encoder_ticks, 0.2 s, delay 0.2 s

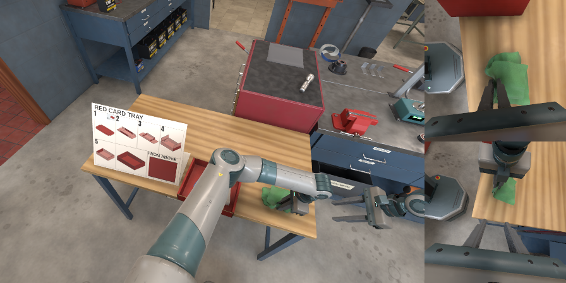R joints 92 60 -108 105 -76 52 -57, 588 -276 911, 9 44 -89, 99 3 11, 52. L joints 76 -2 -98 77 74 -89 -3, 582 -86 816, 5 17 -98, 99 9 6, 10. Torso joints 731. Base. Camera 167 178 1650, 62 12 -78, 29 -95 8
3091,2731,815,3243,1187,2638,1404,52,2915,2026,930,2926,2887,1036,2012,10,731,0,0,2048

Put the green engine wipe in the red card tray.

3091,2730,815,3242,1188,2639,1404,52,2914,2025,930,2917,2887,1038,2004,5,731,0,0,2048
